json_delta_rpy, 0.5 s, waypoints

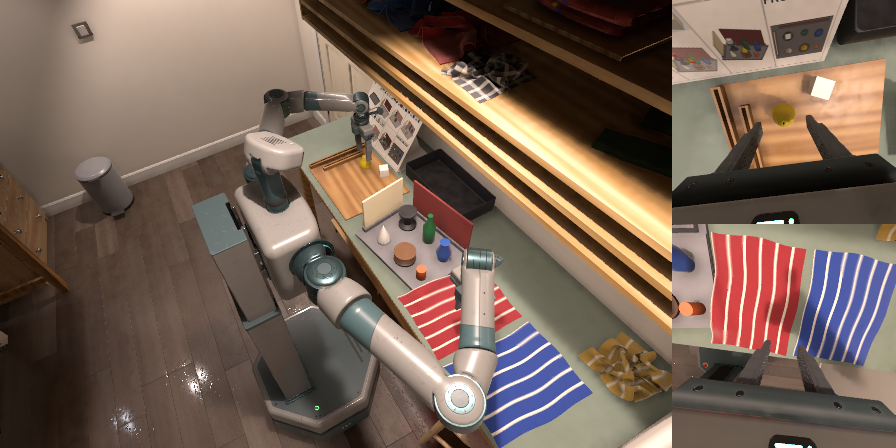R 415 -419 187, 0 0 -100, -2 -100 0, 49. L 587 488 98, -1 0 -100, -3 -100 0, 81. Base. Camera -90 -838 1318, 23 62 -75, 88 -46 -11

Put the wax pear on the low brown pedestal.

{"right": {"position": {"x": -0.1, "y": -0.2, "z": 0.1}, "rotation": {"roll": 0.1, "pitch": 0.0, "yaw": 0.0}}, "left": {"position": {"x": 2.3, "y": -0.3, "z": -65.5}, "rotation": {"roll": 0.0, "pitch": -0.4, "yaw": 0.0}}}
